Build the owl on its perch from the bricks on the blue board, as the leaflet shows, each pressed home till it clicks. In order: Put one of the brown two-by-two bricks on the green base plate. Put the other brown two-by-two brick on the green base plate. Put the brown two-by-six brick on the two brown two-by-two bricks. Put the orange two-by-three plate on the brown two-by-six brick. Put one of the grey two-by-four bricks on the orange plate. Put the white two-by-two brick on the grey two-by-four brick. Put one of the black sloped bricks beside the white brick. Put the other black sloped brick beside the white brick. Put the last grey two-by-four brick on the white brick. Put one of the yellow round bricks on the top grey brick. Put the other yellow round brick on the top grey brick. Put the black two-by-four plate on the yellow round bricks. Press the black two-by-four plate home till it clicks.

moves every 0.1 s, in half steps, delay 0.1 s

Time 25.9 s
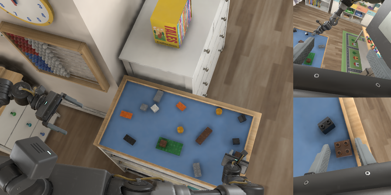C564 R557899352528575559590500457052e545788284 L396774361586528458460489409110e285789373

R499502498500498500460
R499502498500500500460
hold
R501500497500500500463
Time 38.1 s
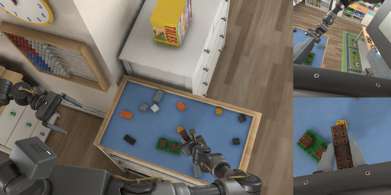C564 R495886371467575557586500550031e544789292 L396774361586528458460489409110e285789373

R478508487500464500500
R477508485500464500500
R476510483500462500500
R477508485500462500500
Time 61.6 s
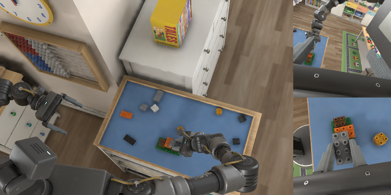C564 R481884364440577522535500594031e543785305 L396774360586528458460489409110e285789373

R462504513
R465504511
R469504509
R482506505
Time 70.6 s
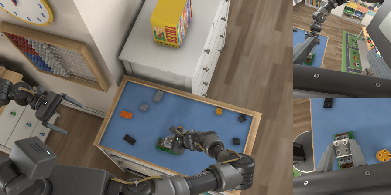C564 R472882367437574524535500594031e541788308 L396774361586528458460489409110e285789373

R501516497499498498500
R501518497
R501520497498500496500
R501518497
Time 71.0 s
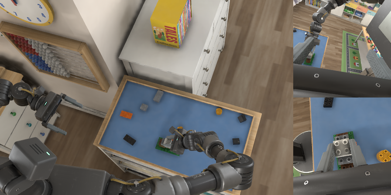C564 R472883367437574523534500594031e540789308 L396774360586528458460489409110e285789373

hold
hold
hold
R501510497499500498500e494502514
R501504497500500500515e496498513
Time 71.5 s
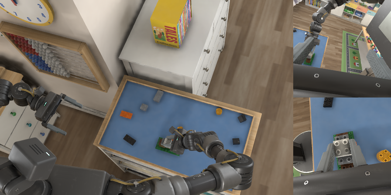C564 R472883367437574524534500594031e540789308 L395774360586528458460489409110e285789373

R501502497
hold
hold
hold
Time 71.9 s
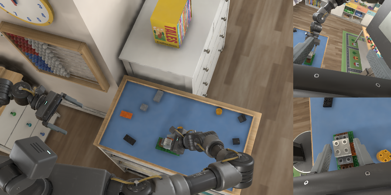C564 R472883367437574523534500594046e540788309 L396774361586528458460489409110e285789373

hold
hold
R501502497
hold
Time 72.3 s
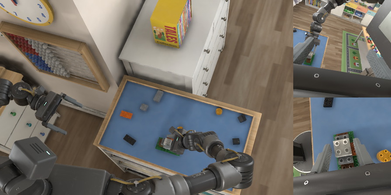C564 R472883367437574523534500594046e540788309 L396774361586528458460489409110e285789373

hold
hold
R501478497500502500496
R505454502500506500500
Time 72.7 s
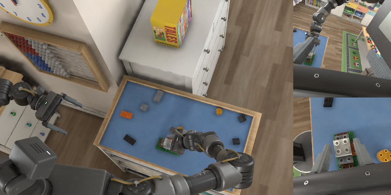C564 R472881367437574524535500594045e541787308 L396774361586528458460489409110e285789373

R522444509500516500500
R538450514500528500500
R547458519500536500500
R548464520501538502500
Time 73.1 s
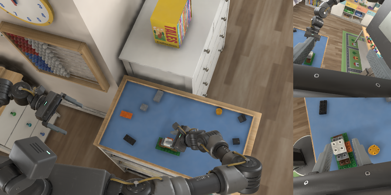C564 R479870370442574534551500586042e546781301 L396774361586528458460489409110e285789373

R551472521501538502500
R551480521501538502500
R550488520500538500500
R552494519502536499500
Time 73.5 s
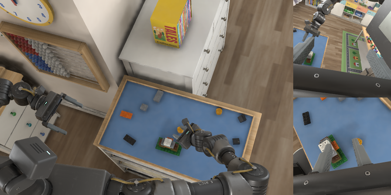C564 R488866374451574547570501571042e548778296 L396774361586528458460489409110e285789373

R552500519502536499500
R552504519502538499500
R551508517500538500500
R553514516500538500500
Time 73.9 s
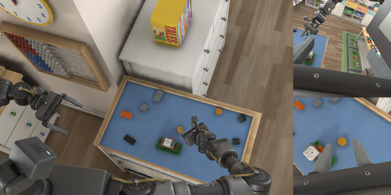C564 R499866379466574559587500550042e549777292 L396774361586528458460489409110e285789373

R554516518502538499500
R553518516502538499500
R553518516502538499500
R553520516500538500500
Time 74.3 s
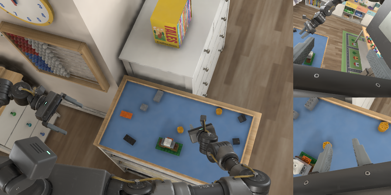C564 R510869383483573566597500525042e548779291 L396774361586528458460489409110e285789373

R553520516502538499500
R553522516502538499500
R554520513502538499500e488520526
R554520513500538500500e488520529
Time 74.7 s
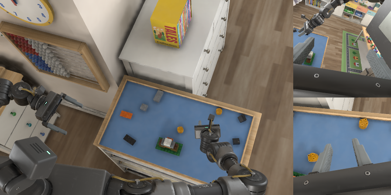C564 R522873387502573568600500497042e547783292 L396774361586528458460489409110e285789373

R554520513500538500500
R553522512500538500500
R552518514502538499500
R553518512501538497500
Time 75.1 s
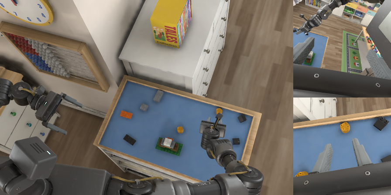C564 R533877390520573565595500470042e545786296 L396774361586528458460489409110e285789373

R553520512499538498500
R553520512500538500500
R551518512500536500500
R550520511500536500500
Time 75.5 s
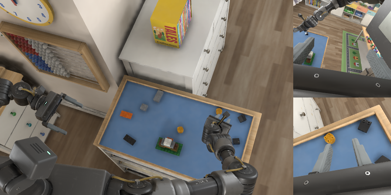C564 R544881393537573558584500446042e541791300 L396774361586528458460489409110e285789373

R552518510502538499500
R552520510501538497500
R552520510499538498500
R549518509500538500500
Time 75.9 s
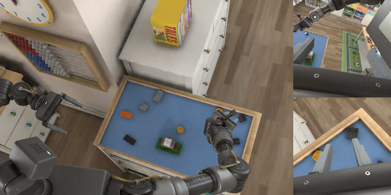C564 R557885396553572544564500423042e534798309 L396774360586529458460489409110e285789373

R548518507500538500500
R548518507500538500500
R545516509500534500500
R537514506499530498500
